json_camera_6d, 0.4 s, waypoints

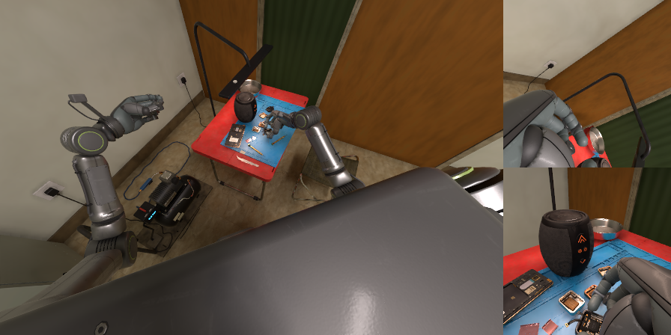R 69 -177 826, -51 49 70, -10 -85 52, 18, tips 21 30 129, 20 79 130, 8 54 75, -12 51 67, -26 50 61. L -292 -226 562, 88 -36 31, 47 58 -66, 9, tips 21 -36 128, 21 -75 130, 7 -52 88, -12 -47 79, -25 -46 71. Camera 654, 0 -52 -85
{"right": {"position": [0.069, -0.177, 0.826], "rotation": [-0.852, -0.195, -0.487, -0.104, -0.847, 0.521], "gripper": 0.018, "thumb": [0.021, 0.030, 0.129], "index": [0.020, 0.079, 0.130], "middle": [0.008, 0.054, 0.075], "ring": [-0.012, 0.051, 0.067], "little": [-0.026, 0.050, 0.061]}, "left": {"position": [-0.292, -0.226, 0.562], "rotation": [-0.058, -0.730, -0.681, 0.473, 0.581, -0.662], "gripper": 0.009, "thumb": [0.021, -0.036, 0.128], "index": [0.021, -0.075, 0.130], "middle": [0.007, -0.052, 0.088], "ring": [-0.012, -0.047, 0.079], "little": [-0.025, -0.046, 0.071]}}

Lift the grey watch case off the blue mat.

{"right": {"position": [-0.030, -0.146, 0.804], "rotation": [-0.798, -0.099, -0.594, -0.273, -0.820, 0.503], "gripper": 0.003, "thumb": [0.021, 0.034, 0.127], "index": [0.021, 0.074, 0.128], "middle": [0.008, 0.054, 0.075], "ring": [-0.012, 0.051, 0.068], "little": [-0.025, 0.049, 0.061]}, "left": {"position": [-0.303, -0.215, 0.652], "rotation": [0.229, -0.748, -0.623, 0.554, 0.627, -0.548], "gripper": 0.006, "thumb": [0.021, -0.037, 0.127], "index": [0.021, -0.073, 0.129], "middle": [0.007, -0.052, 0.089], "ring": [-0.012, -0.048, 0.079], "little": [-0.025, -0.046, 0.072]}}
